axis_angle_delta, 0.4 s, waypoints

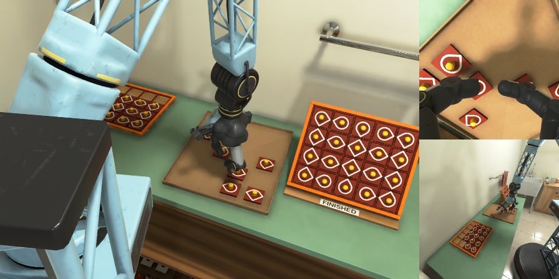R 484 -244 57, 8 3 -100, 83 55 9, 22, tips 0 -24 158, 30 125 157, 0 22 160, -30 124 157. Camera -282 -245 772, 76 4 -64, 9 -100 4

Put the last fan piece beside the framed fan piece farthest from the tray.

position: -6.7 -8.3 -1.0; rotation: 0.32 0.43 -0.84 2.6; gripper: 2.3; thumb: 0.0 -0.1 0.0; index: 0.0 0.0 0.0; middle: 0.0 -0.1 0.0; ring: 0.0 0.0 0.0
